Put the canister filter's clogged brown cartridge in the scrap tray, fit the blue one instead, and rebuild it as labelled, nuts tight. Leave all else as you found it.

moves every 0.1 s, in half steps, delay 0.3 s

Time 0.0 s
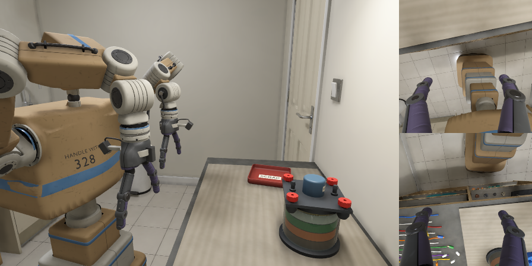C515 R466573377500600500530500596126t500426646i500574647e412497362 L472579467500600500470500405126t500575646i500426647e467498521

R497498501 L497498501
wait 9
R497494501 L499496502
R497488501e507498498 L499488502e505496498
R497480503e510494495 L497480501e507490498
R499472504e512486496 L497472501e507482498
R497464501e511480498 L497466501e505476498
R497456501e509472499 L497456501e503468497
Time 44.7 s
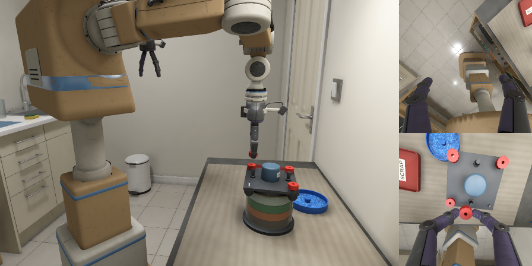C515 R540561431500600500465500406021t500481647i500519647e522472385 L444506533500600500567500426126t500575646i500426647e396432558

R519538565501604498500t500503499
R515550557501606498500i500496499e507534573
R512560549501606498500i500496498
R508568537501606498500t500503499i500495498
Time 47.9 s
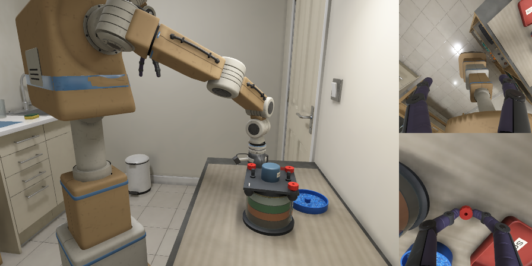C515 R548609458500600499483501599024t500480646i500520647e516507427 L444506533500600500567500426126t500575646i500426647e396432558

R494402498500536500500t500499500e528448464
R494392498500546500500t500499500e524446469
R494392498499546502500e517446477
R494400493499544502500e515446482
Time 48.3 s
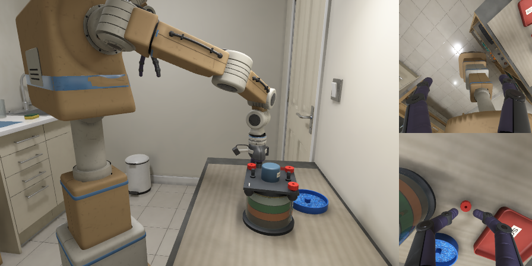C515 R548596458501600500499500600029t500477646i500522647e521500419 L444506533500600500567500426126t500575646i500426647e396432558

R489410483499540502500e512444473
R483428466499538502500e510450461
R474446448499536502500e507454447
R471462440499534502500e502464443
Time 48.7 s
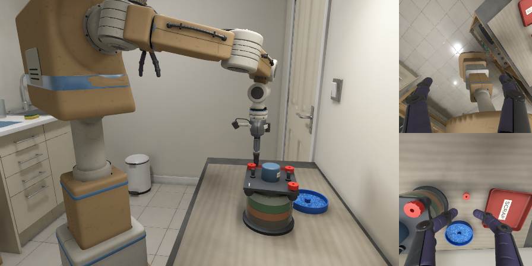C515 R548575456501600500531500595029t500477646i500523647e525488412 L444506533500600500567500426126t500575646i500426647e396432558

R469474440499532502500e497470444
R473488447499522502500e497478456
R477498457499514502500e495484466
R483504470e497490480
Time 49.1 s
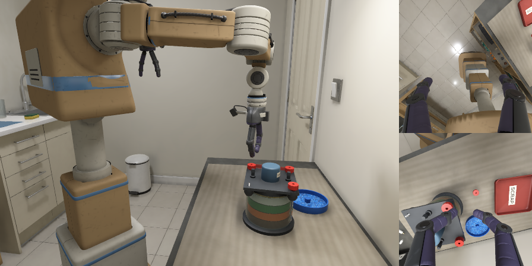C515 R543567444501600500554500584029t500477646i500523647e525480398 L443506533500600500567500426126t500575646i500426647e396432558

R489508483e497494490
R495506492
hold
R496498499
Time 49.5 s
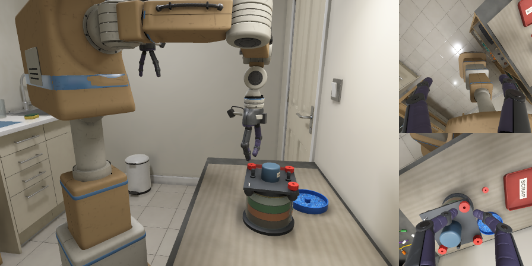C515 R539568438500600500559500581029t500477646i500523647e524477392 L443506533500600500567500426126t500575646i500426647e396432558

R496498500
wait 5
R497498501
hold
hold
hold
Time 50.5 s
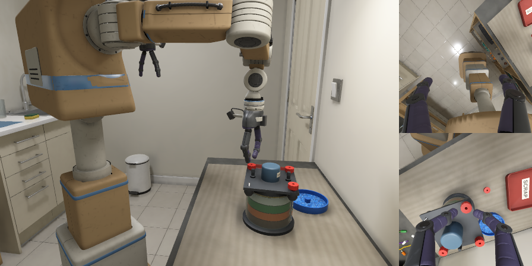C515 R539568437500600500559501581029t500477646i500523647e524477392 L444506533500600500567500426126t500575646i500426647e396432558

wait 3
R498512499
R498526499
R498528499
R497522501t500505500i500495500
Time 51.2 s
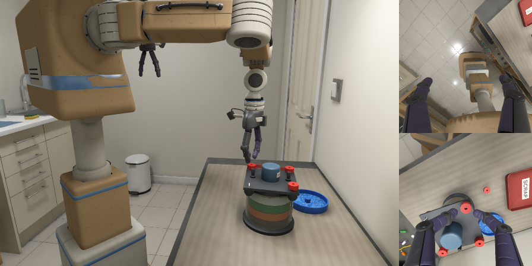C515 R540570437500600500559501581029t500477646i500523647e524478392 L443506533500600500567500426126t500575646i500426647e396432558

R497510501
Rt500505500i500495500
Ri500495500
Rt500504498i500495498
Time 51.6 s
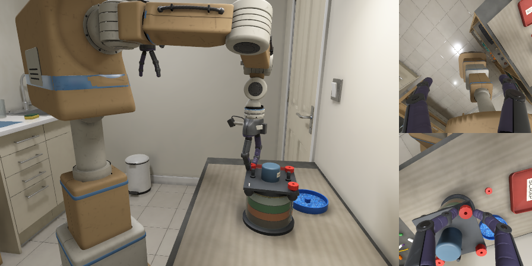C515 R540575437499600499559501581023t500480646i500520647e524481393 L444506533500600500567500426126t500575646i500426647e396432558

Rt500510496i500486494
R496498500500496500500t500517493i500477490
R496496500500484500500t500518493i500475489
R496496500501466498500
R496496500501432498500
R496494500500404500500
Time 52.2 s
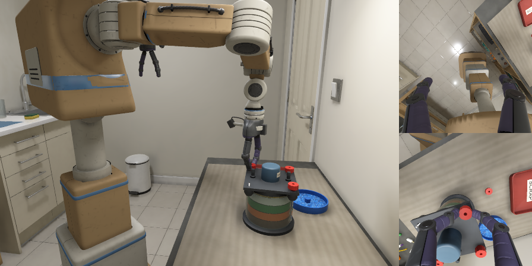C515 R540575437499600500555501584018t500483646i500517646e524481393 L444506533500600500567500426126t500575646i500426647e396432558

R497496501500390500500e504486512
R497496501500386500500
R496494499501388498500
R496494499501386498500
